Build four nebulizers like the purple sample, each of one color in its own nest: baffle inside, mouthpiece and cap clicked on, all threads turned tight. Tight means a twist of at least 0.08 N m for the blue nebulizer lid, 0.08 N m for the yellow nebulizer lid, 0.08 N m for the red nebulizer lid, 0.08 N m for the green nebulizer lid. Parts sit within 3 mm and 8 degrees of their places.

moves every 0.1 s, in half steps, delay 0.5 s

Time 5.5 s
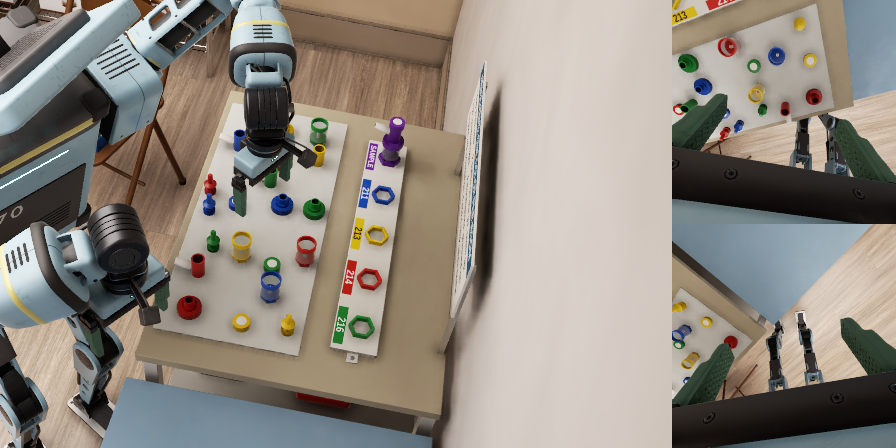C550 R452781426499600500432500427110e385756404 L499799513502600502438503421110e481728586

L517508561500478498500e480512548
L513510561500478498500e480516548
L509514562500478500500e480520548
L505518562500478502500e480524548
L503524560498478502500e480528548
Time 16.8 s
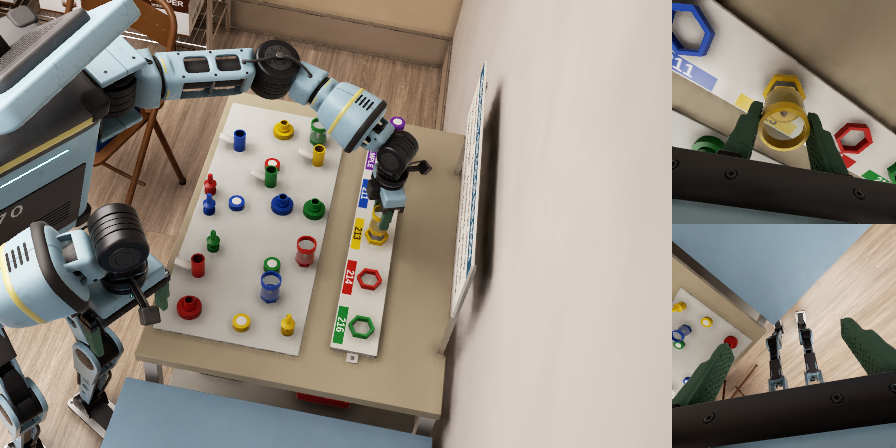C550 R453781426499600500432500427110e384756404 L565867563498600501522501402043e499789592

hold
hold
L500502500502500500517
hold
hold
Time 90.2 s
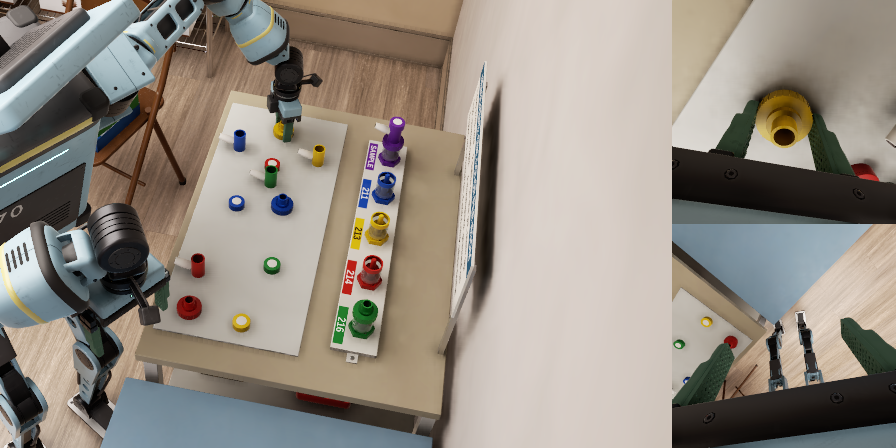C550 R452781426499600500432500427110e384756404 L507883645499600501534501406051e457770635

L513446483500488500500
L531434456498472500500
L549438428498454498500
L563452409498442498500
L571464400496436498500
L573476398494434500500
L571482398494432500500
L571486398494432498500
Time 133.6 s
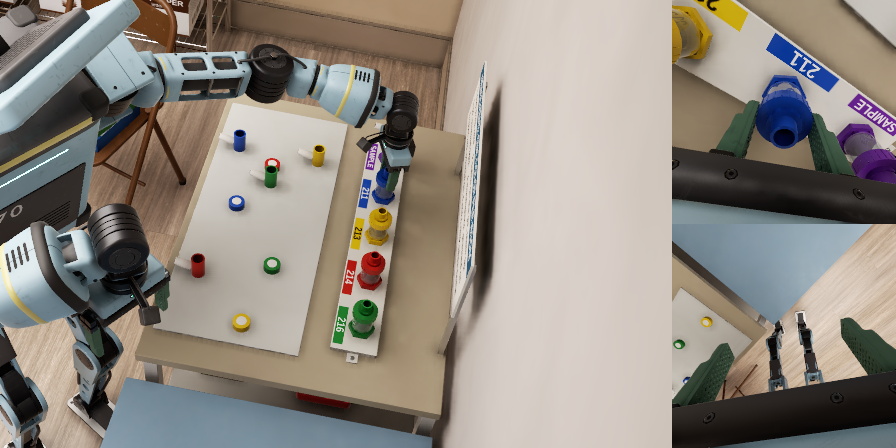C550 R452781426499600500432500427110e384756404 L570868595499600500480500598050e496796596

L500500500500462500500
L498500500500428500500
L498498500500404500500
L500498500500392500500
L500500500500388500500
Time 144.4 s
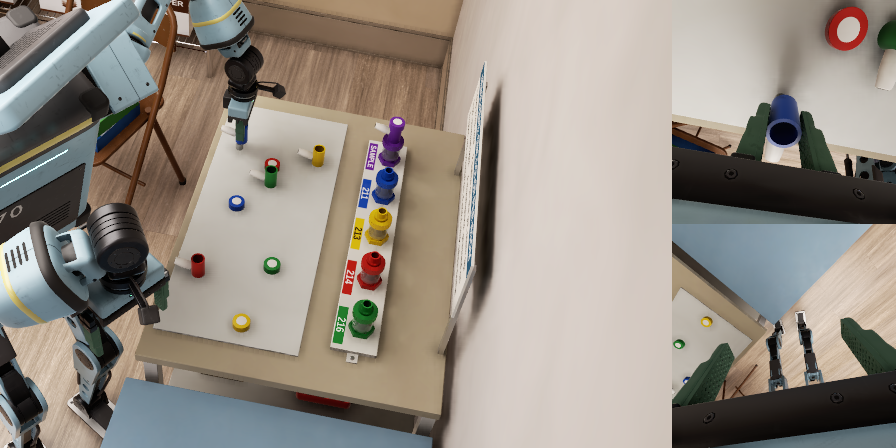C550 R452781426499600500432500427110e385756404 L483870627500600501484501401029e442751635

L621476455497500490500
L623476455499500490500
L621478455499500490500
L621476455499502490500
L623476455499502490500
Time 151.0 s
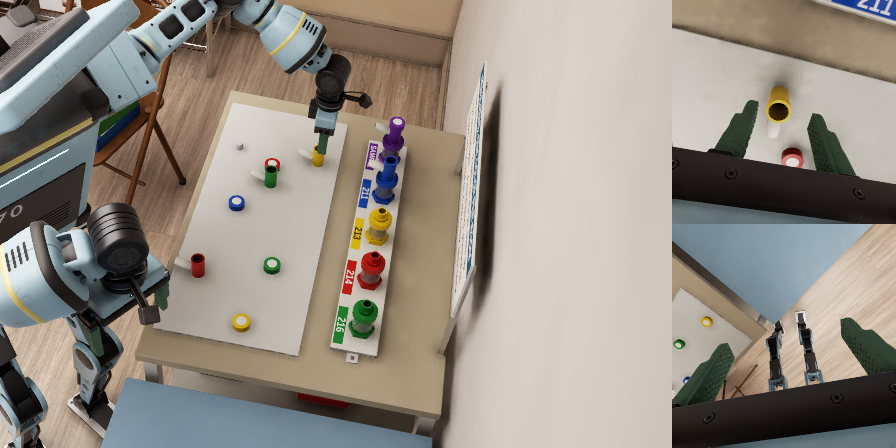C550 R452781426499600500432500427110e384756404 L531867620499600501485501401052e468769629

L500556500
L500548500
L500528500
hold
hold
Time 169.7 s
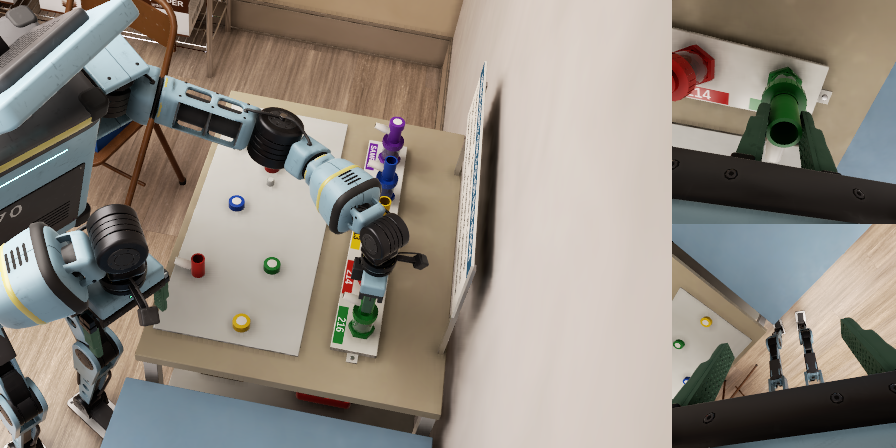C550 R452782426499600500432500427110e385756404 L555860498499600501485501401035e503800553

hold
hold
L498472502
L490446505500500500506
L465438513
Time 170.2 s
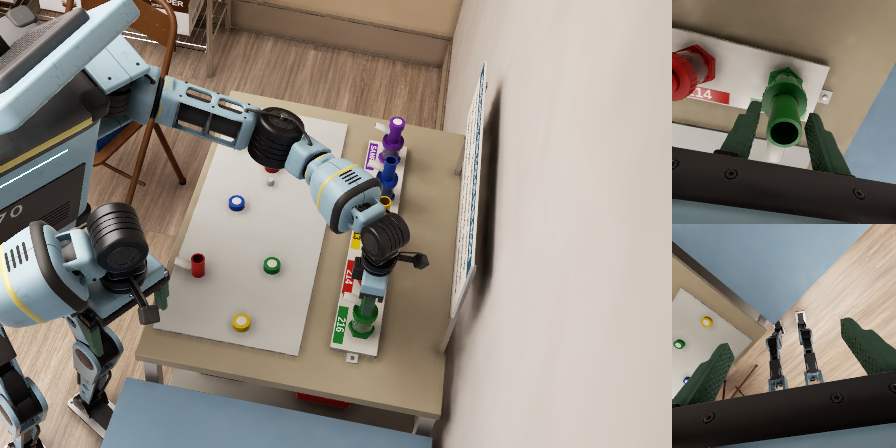C550 R452781426499600500432500427110e384756404 L556859498499600501485501401046e503800553

L436454523502500502500
L410476533
L396498536502500504500e492502587
L387516541
L381526541
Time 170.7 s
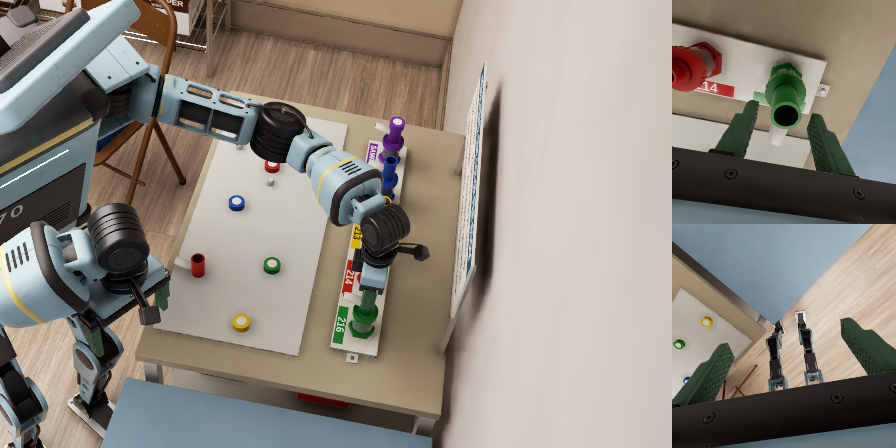C550 R453781426499600500432500427110e384756404 L554852499499600501485501401052e503798555

L381532541500500504500
L381536541502500506500
L381540541
L381540541502500504500
L383538541502498504500
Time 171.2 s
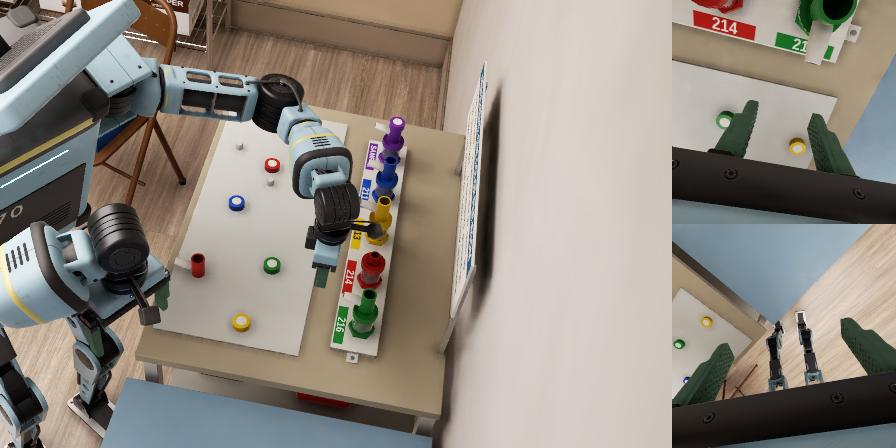C550 R453781426499600500432500427110e384756404 L528849508498600502485502401052e502797576

L381538541e484500533
L383538539500500504500e486502527
L387538539500500506500e485512519
L406530533502500504500e491514511
L430522525
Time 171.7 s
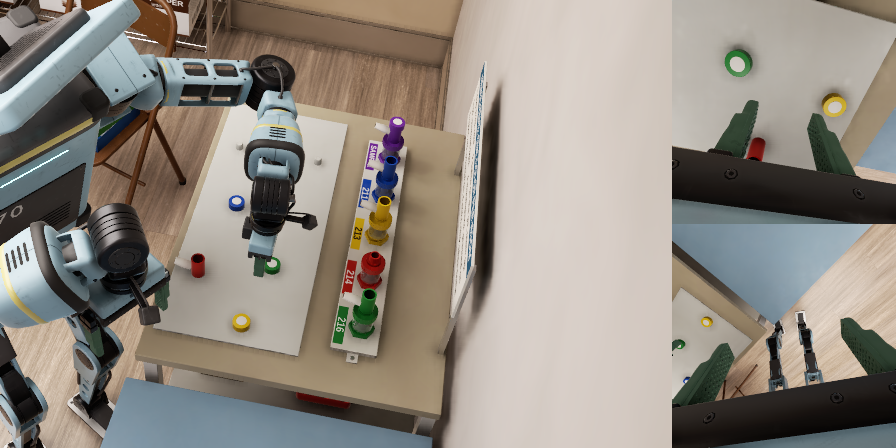C550 R452781426499600500432500427110e384756404 L500857518496600504485503401052e497799592

L461512511500500502500
L486506503
hold
hold
L502522500496502494500
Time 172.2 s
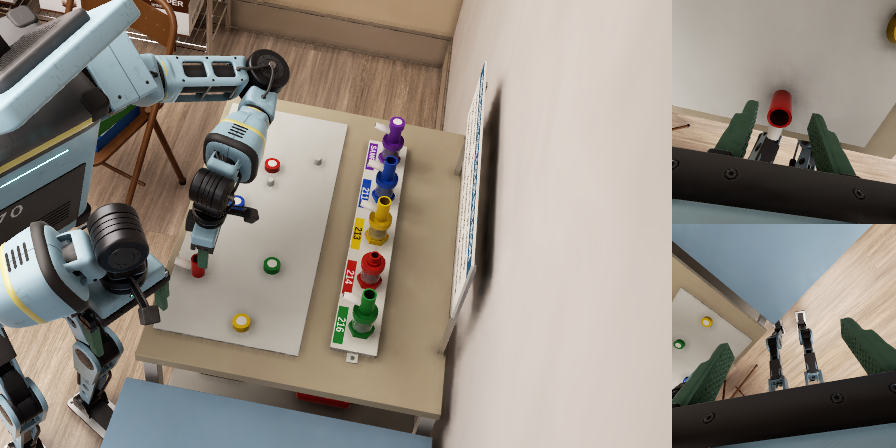C550 R452781426499600500432500427110e384756404 L468866528494600505485504401052e493801599

L504546498491502489500
L502554500493502490500
L502548500
L502530500498500498500
hold
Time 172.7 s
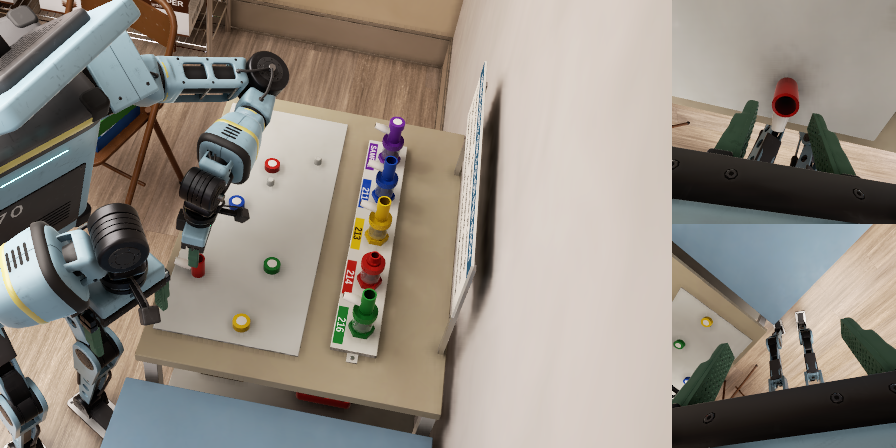C550 R452781426499600500432500427110e384756404 L465868529493600504485503401052e493802599

hold
L498500500500500500466
hold
hold
hold
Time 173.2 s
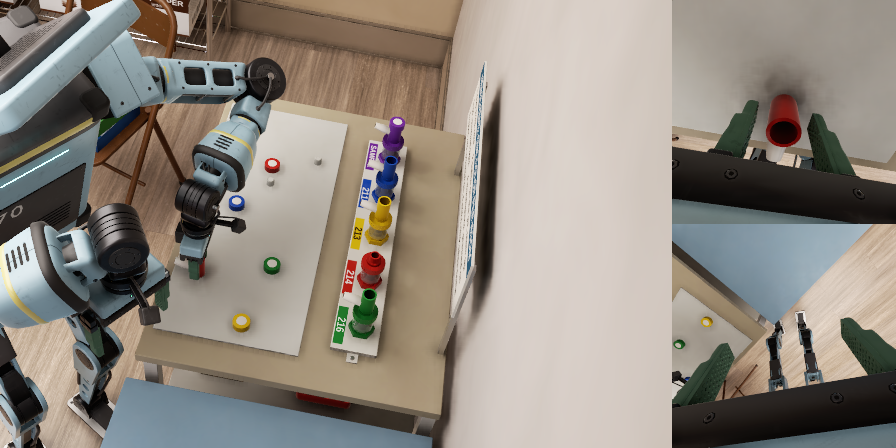C550 R453781426499600500432500427110e384756404 L465879529499600500484500401052e491807600

hold
hold
hold
hold
L500500498
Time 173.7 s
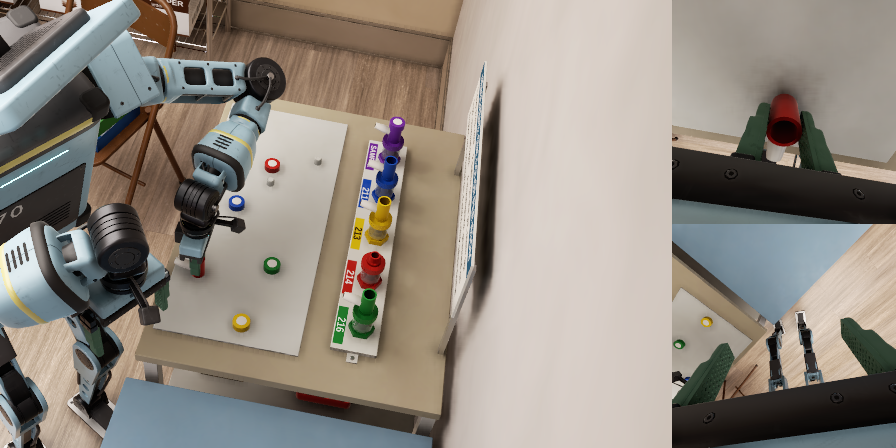C550 R452781426499600500432500427110e384756404 L465879529499600500484500401029e491807600

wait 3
L500478500502500500500
L502458502
L510454501
L522464500
L540472501500500498500
L558478500498500494500
L582478502497500492500
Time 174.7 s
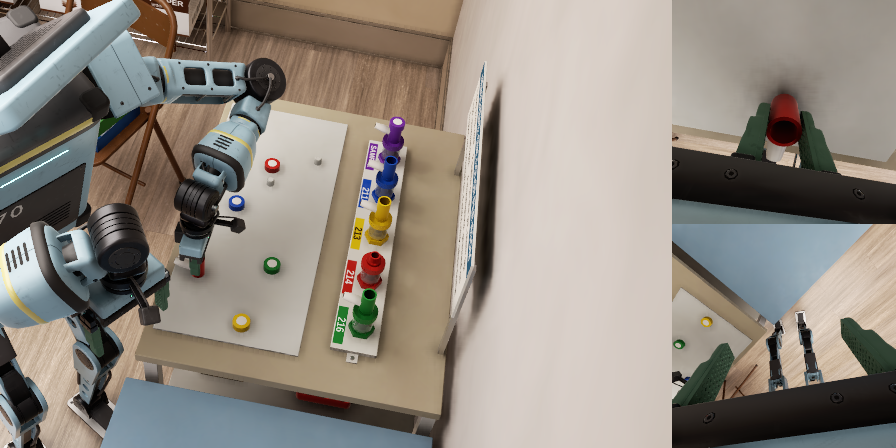C550 R452781426499600500432500427110e385756404 L465877529499600500484500401029e491806600

L604474502499500492500
L616472501499502492500
L622474501499502492500
L624476501497500492500
L622478501497500490500
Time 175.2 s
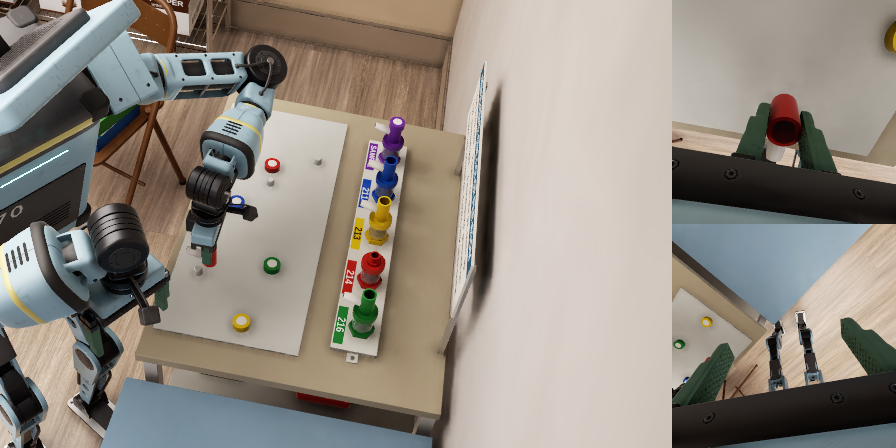C550 R452781426499600500432500427110e384756404 L473868529501600500484500401029e491800603

L623478503499500490500
L622478501499500490500e513496481
L622476501499500490500
L622476501499502490500
L620478501497502492500
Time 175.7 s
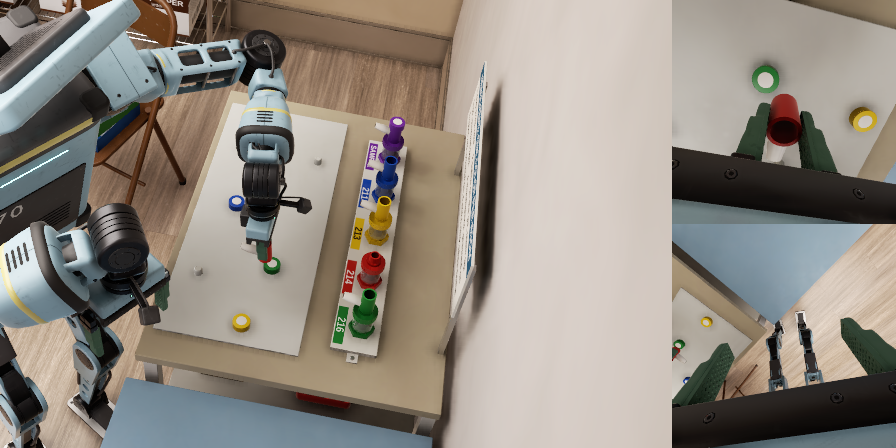C550 R452781426499600500432500427110e384756404 L504861530507600499483500401029e491794606

L614480501497500492500
L592484501499500492500
L566488499499500492500
L534494499
hold
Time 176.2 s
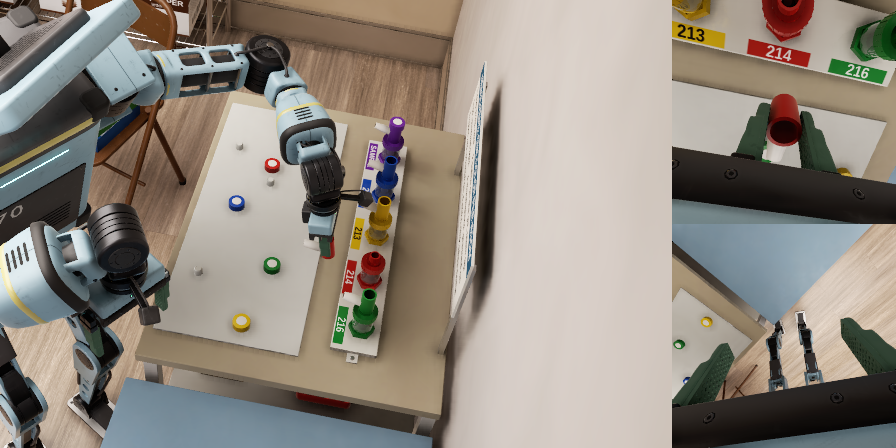C550 R452781426499600500432500427110e384756404 L534856530515599498483501401029e494794600

hold
hold
L500508500
L500516500
L500516500
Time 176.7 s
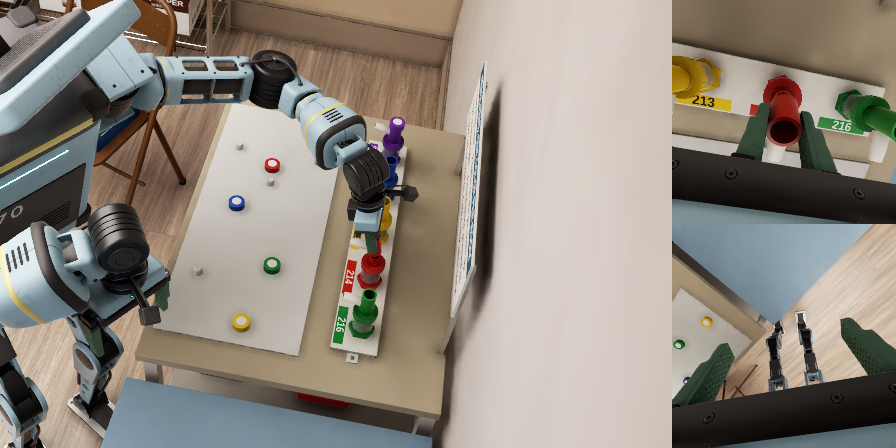C550 R453781426499600500432500427110e384756404 L559852531521598496483500402029e498795592

L500510500
L502504500
L506504500500500502500
L506504498503500508500
L506504498503500516500
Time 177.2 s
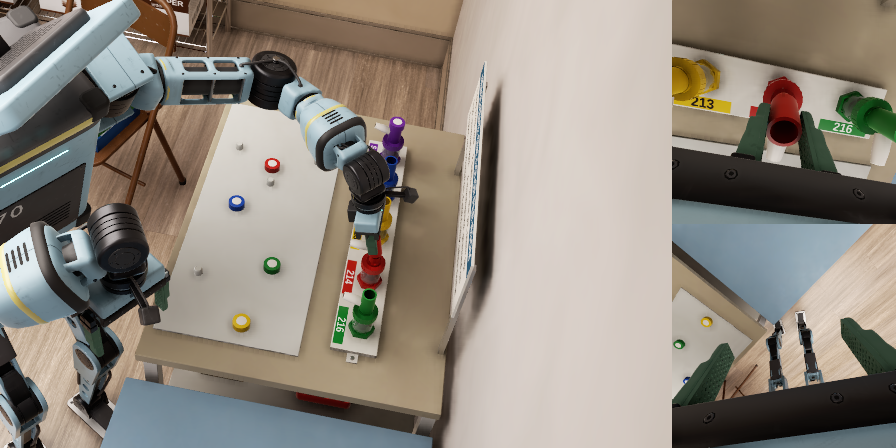C550 R452781426499600500432500427110e385756404 L559853531521598496482500402029e498796592

L506506498506500528500
L502508500507500534500
L500506498504500522500
L500504500503500508500
hold
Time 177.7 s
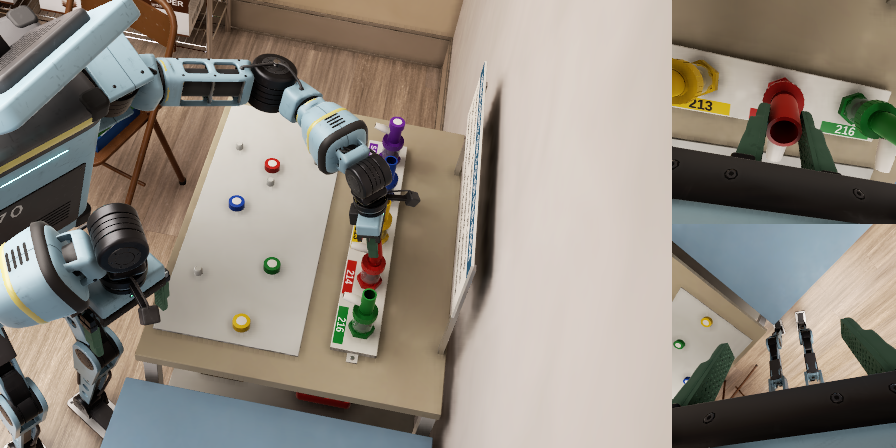C550 R452781426499600500432500427110e385756404 L560855531519598497483500402029e498797590

hold
L500516500
L500526500
L500534500
L500536502
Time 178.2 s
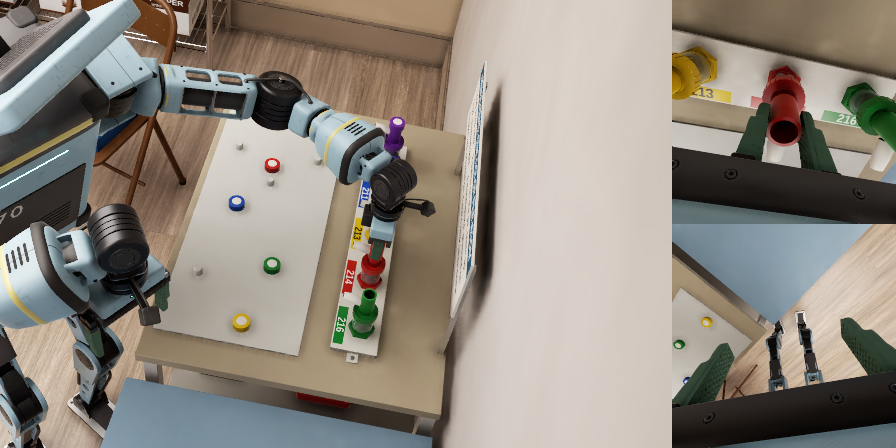C550 R452781426499600500432500427110e385756404 L560856530499600501483501402029e502798579

L500534502
hold
hold
hold
hold
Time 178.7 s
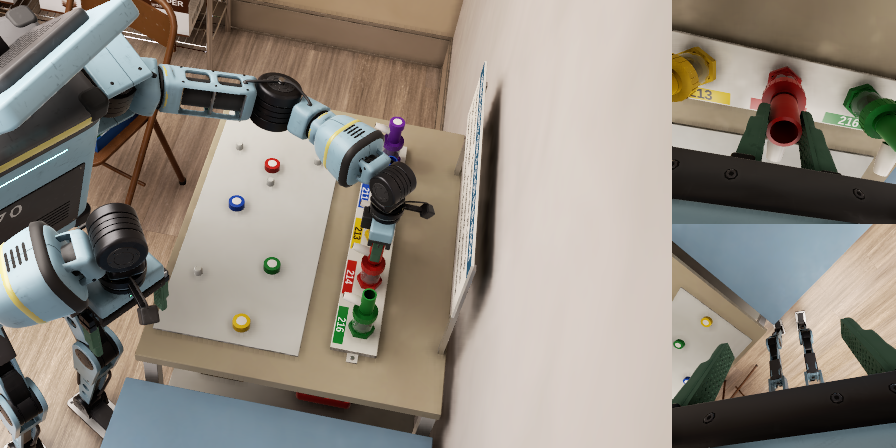C550 R452781426499600500432500427110e384756404 L560858530499600501483501401029e501799578

L500516500
L500504500500500500517e501492508
L500500502e501492508
hold
hold
hold
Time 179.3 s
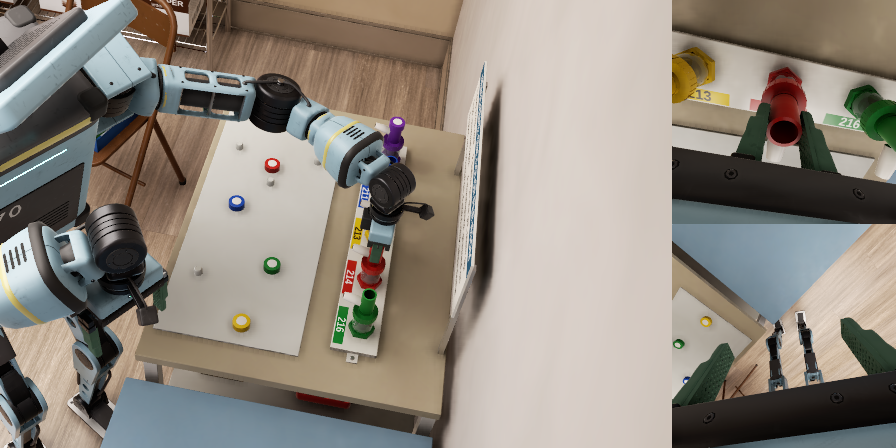C550 R452782426499600500432500427110e385756404 L560859530499600501483501401029e501799578

hold
hold
hold
hold
L498472500
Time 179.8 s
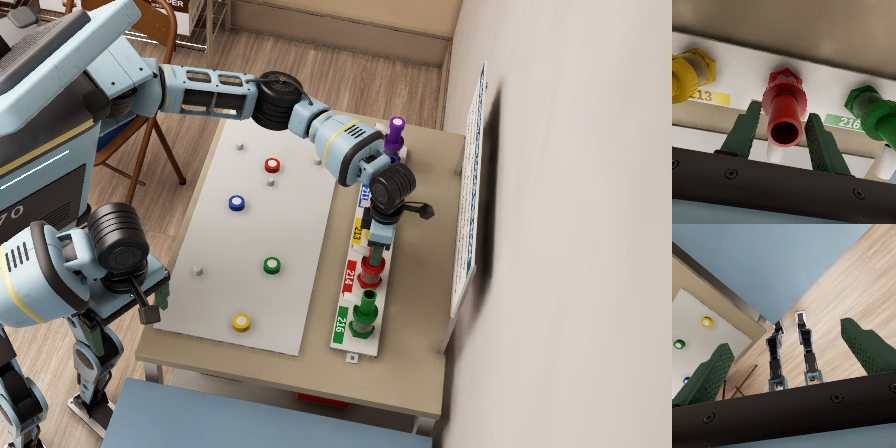C550 R452781426499600500432500427110e385756404 L560859531499600501483501401046e502798579

L492446501500500500514
L476440504
L454458505
L428492507
L406528509
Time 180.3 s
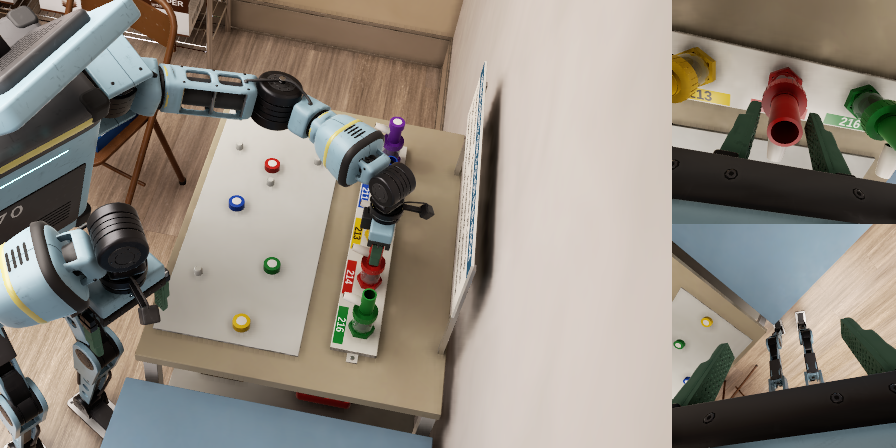C550 R452781426499600500432500427110e385756404 L560858531499600501483501402046e501798579

L398554510
L399564512
L398570510
L398572510
L398570510
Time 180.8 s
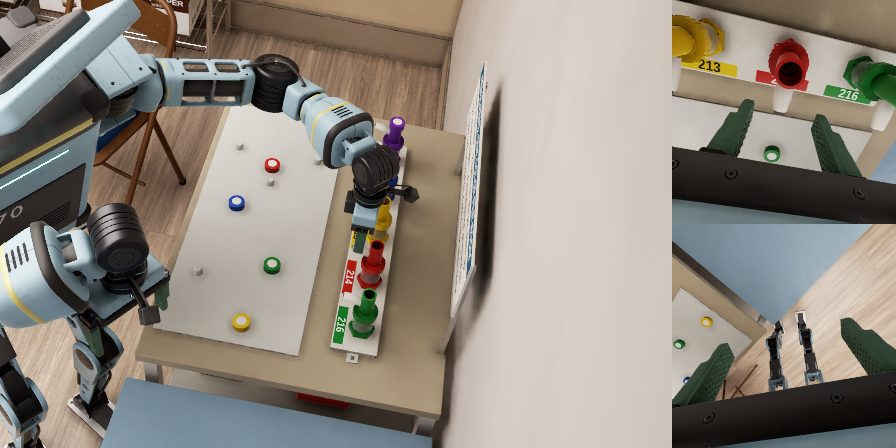C550 R452781426499600500432500427110e385756404 L548849532500600501483501401060e499795588

L404566509
L422552508
L444538506
L472520502
hold
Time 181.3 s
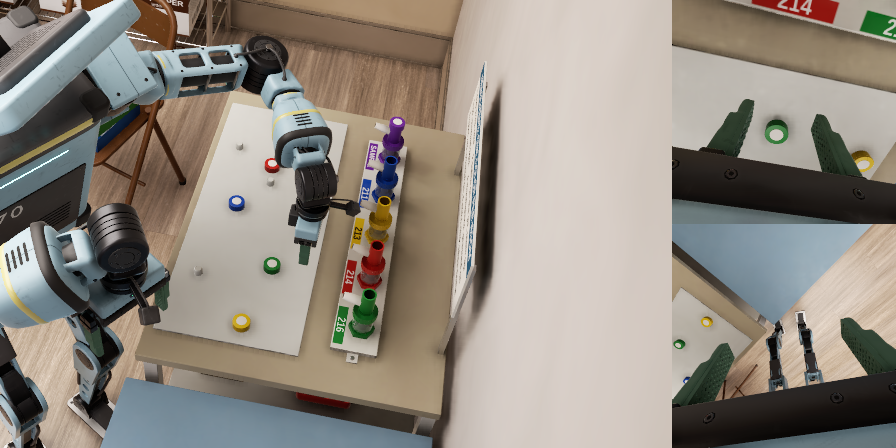C550 R452781426499600500432500427110e385756404 L521866534500600501483501401060e493795603

hold
hold
L500516500e504498496
L498532500
L500536500
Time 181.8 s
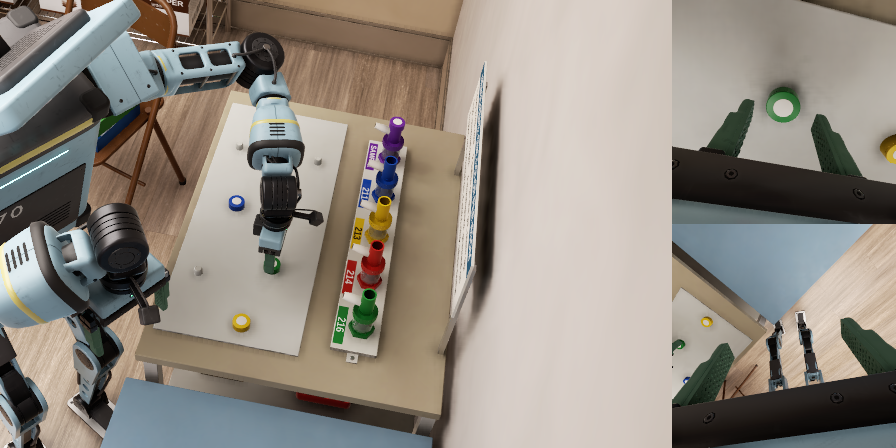C550 R452781426499600500432500427110e385756404 L505876536499600500483500401060e490796607

L500534500
L500520500
hold
hold
L500500500500500500466
hold
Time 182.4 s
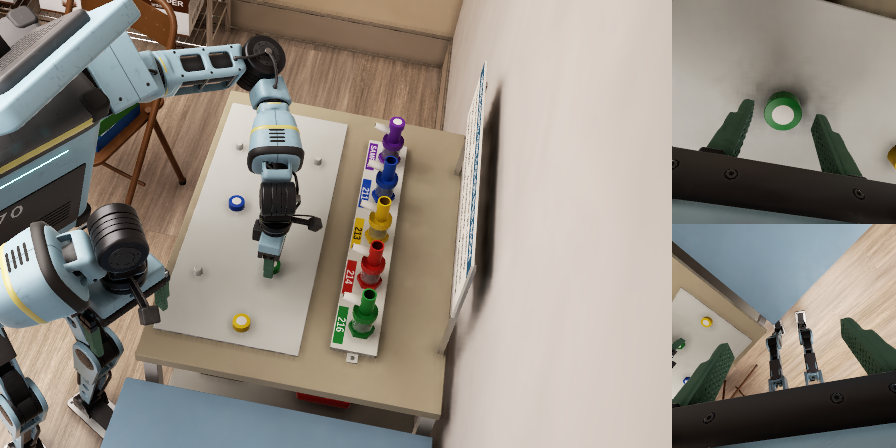C550 R452781426499600500432500427110e385756404 L505881536499600500483500402060e490798605

hold
hold
hold
hold
hold
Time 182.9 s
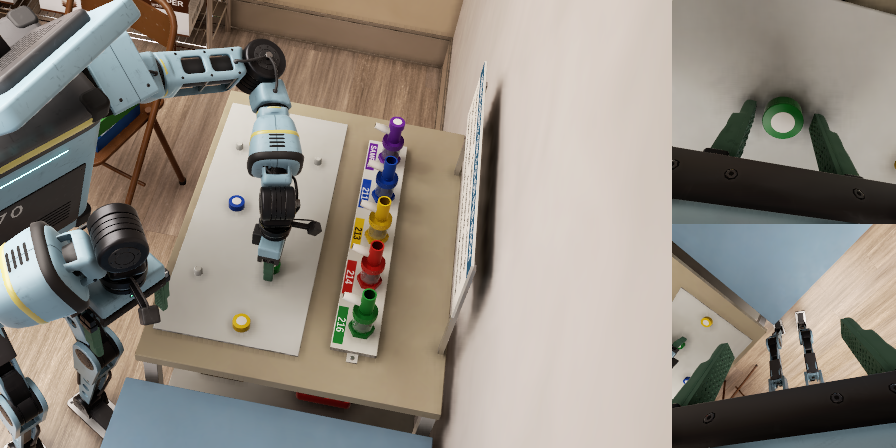C550 R452781426499600500432500427110e385756404 L505884536499600500483500402049e490799605

hold
L508474493
L521446484500500498500
L544430469500500494500
L565426451500500494500
L576428440500500494500
L581432436497500492500
L583436436497500490500
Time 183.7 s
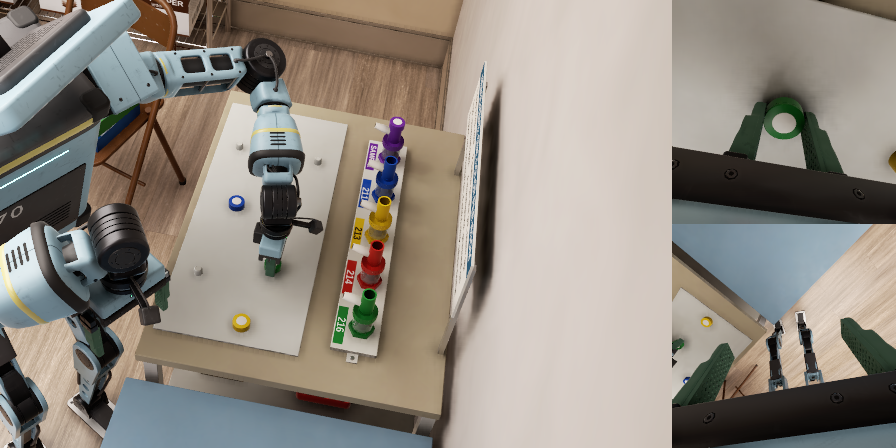C550 R453781426499600500432500427110e385756404 L506882535499600500483500402037e491798605

L585438435499500490500
L587438433499500490500e528494420
L587442433499500490500e526486416
L583450436499500490500
L578464440497500492500
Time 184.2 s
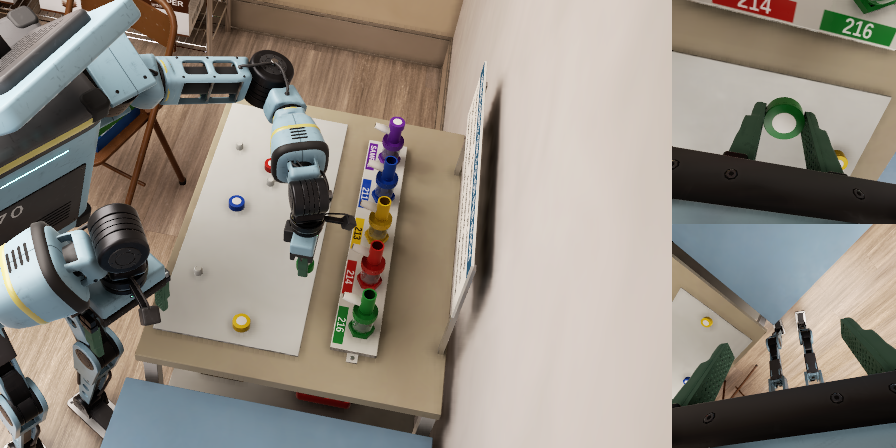C550 R453781426499600500432500427110e385756404 L525862521505600499483500401037e496799595

L559490455497500492500
L536514473
L515518491
L506508498
hold
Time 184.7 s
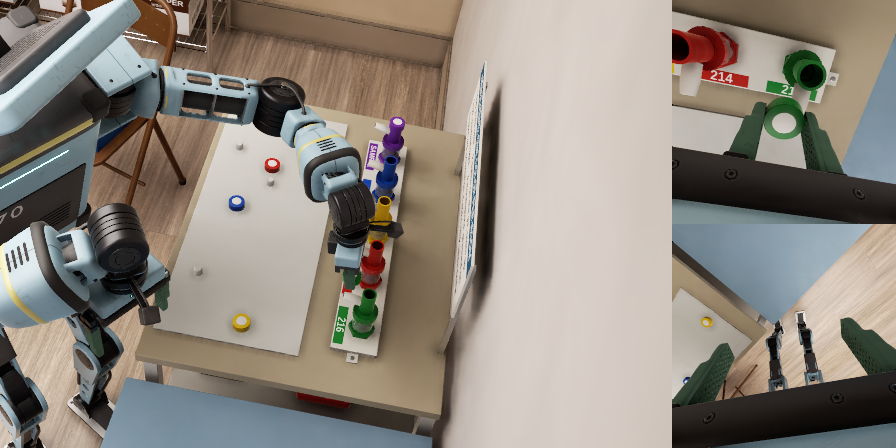C550 R452781426499600500432500427110e385756404 L548847503513599498483501401037e503797573

hold
L498508502
L498514502
L500514502
L502510500
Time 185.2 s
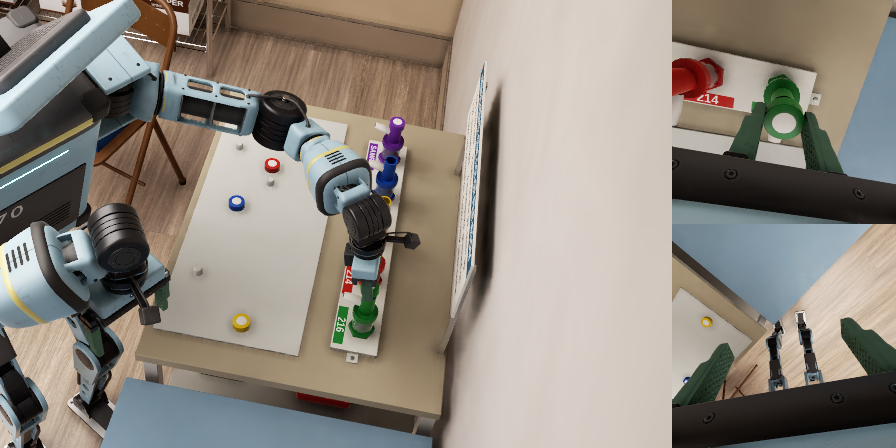C550 R452781426499600500432500427110e385756404 L555848498516599497483500401037e504798563

L504506498
L506504498
L504504500502500504500
L502504502503500510500
L500506500503500520500
L498508500504500526500
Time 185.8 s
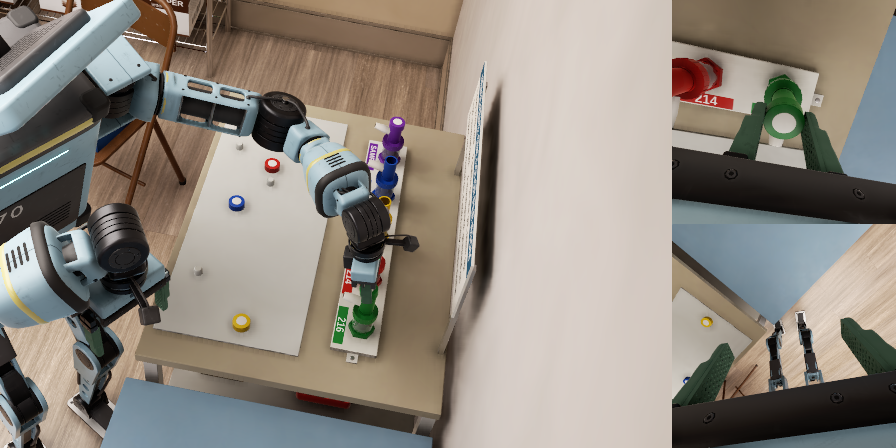C550 R452781426499600500432500427110e385756404 L555851499516599497483500401037e503799564

L496506500503500518500
L498502500
hold
hold
hold
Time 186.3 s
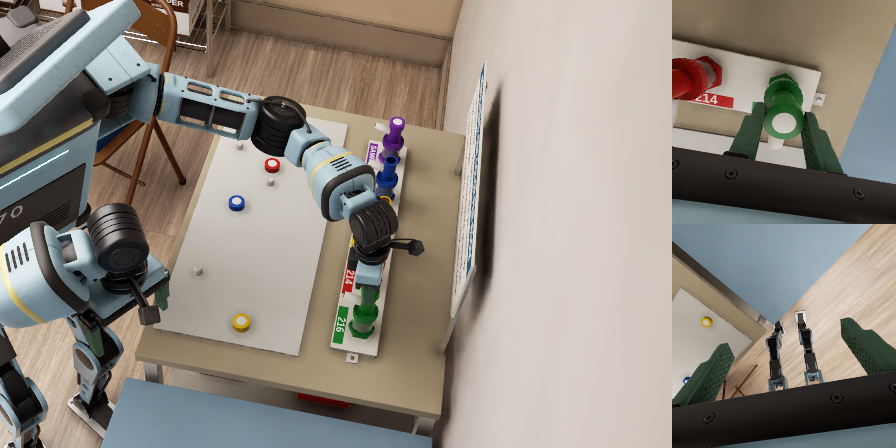C550 R452781426499600500432500427110e385756404 L556852499511599499483501402037e504799559

L500510500
L500520500
L500526500
L500530500
L500532502
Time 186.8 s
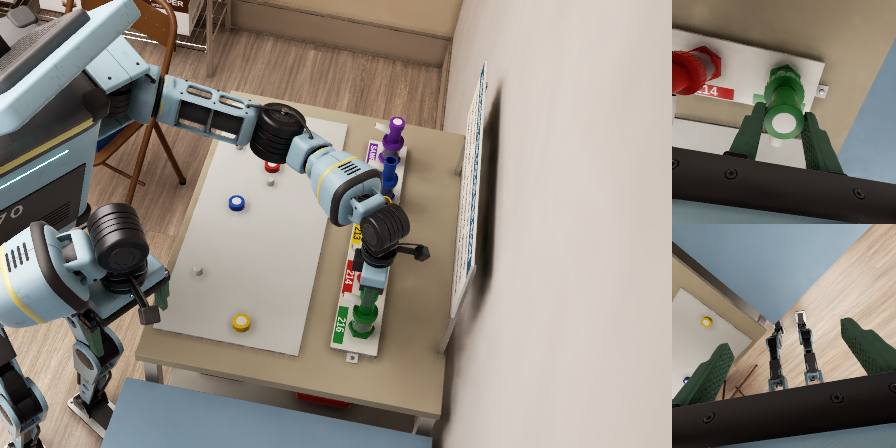C550 R452781426499600500432500427110e385756404 L555853498500600500483501401037e503798555

L500528502
L500520502
L500510502
L500500502
L500492502
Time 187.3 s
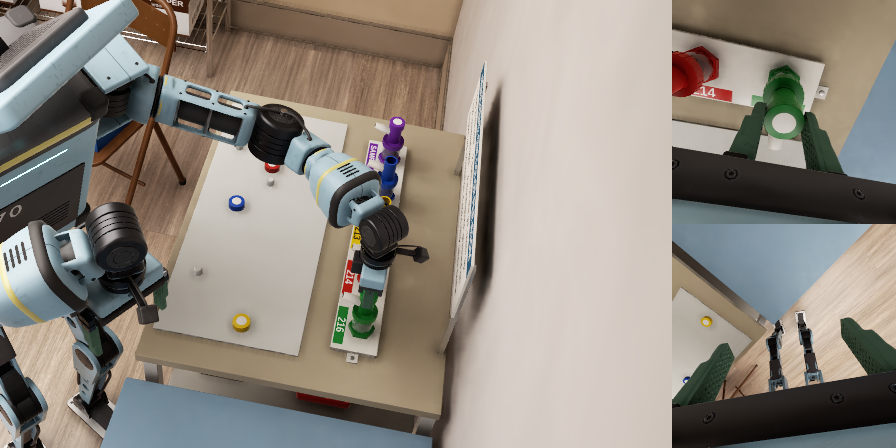C550 R452781426500600500432500427110e385756404 L555854498501600500483500401037e503799554

L502490500
hold
hold
hold
L500504500
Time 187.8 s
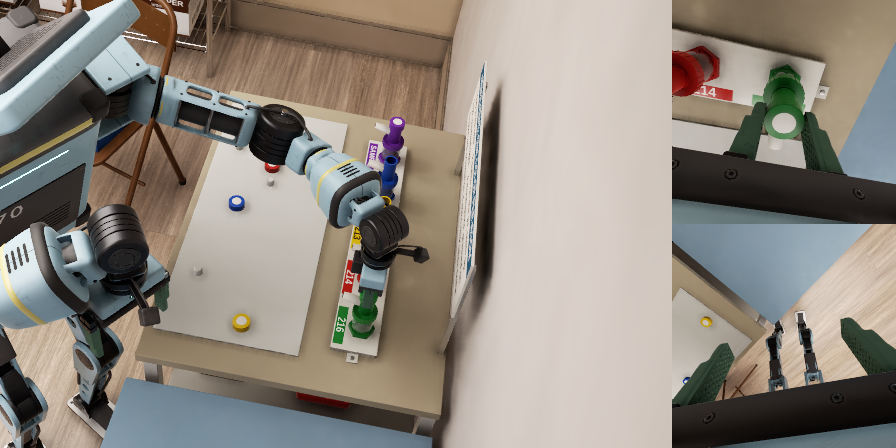C550 R452782426499600500432500427110e385757404 L555854498500600500483501401037e503799555

L500508500500500500517
hold
hold
L500502500
hold
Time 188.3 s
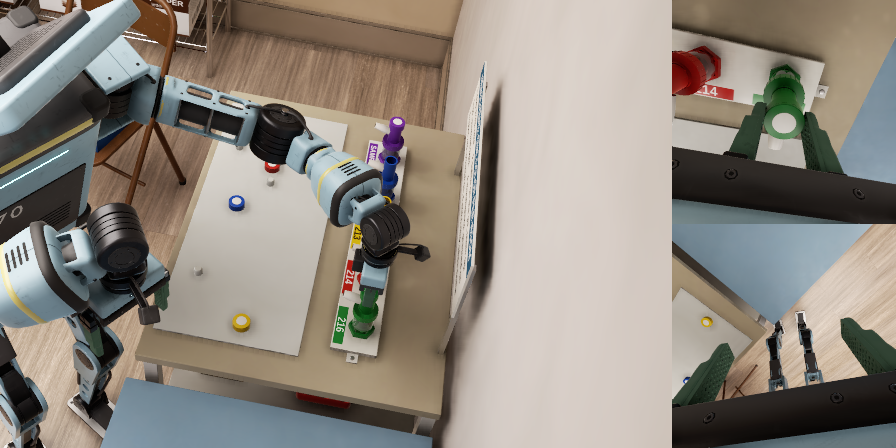C550 R452781426499600500432500427110e385756404 L555853498500600501483501401037e503799555

hold
hold
L494478500
L484458501500500500506e505480518
L456464499
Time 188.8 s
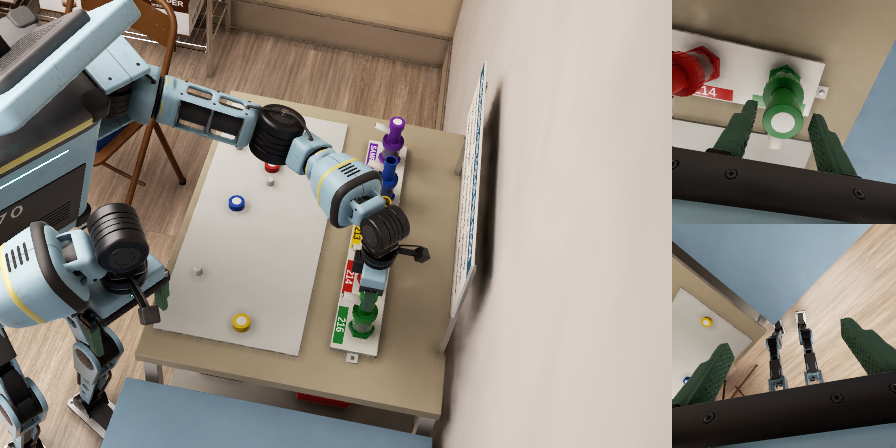C550 R452781426499600500432500427110e385756404 L555854498500600500483500401054e503799555

L426492500
L404524499
L391544496
L385558497
L388562498
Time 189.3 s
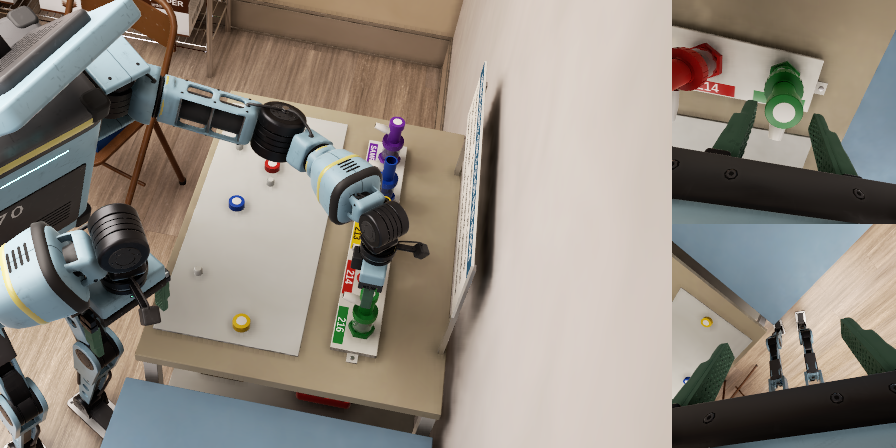C550 R453781426499600500432500427110e385756404 L555851498500600501483501401054e504797557

L390562498e488526523
L389564496e489526515
L389562496
L398560498
L417546496500500502500
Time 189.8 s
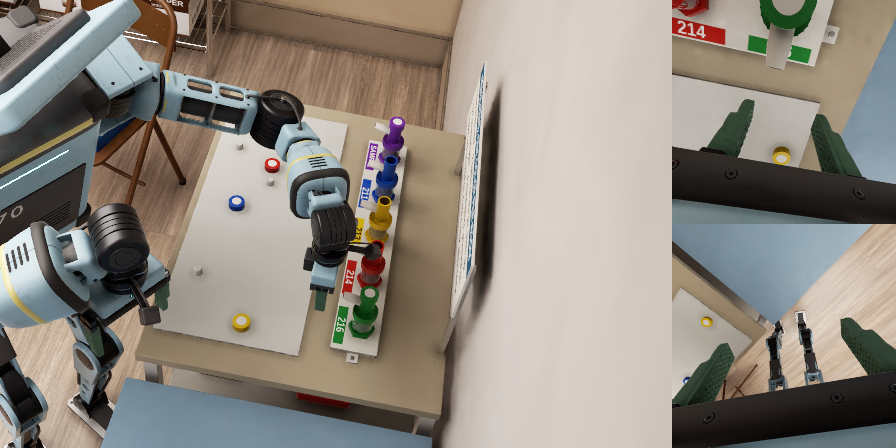C550 R453781426499600500432500427110e385756404 L532854498501600500483501401060e502803570

L440534499
L468518498
L490506501
hold
L500500500
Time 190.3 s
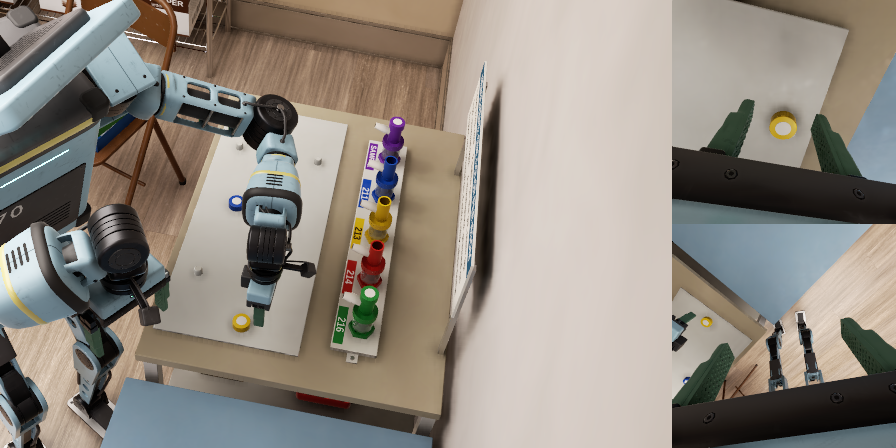C550 R452782426499600500432500427110e385756404 L502870497500600500483500401060e499811573

L500504500
L500516500
L500530500
L500536500
L500532500
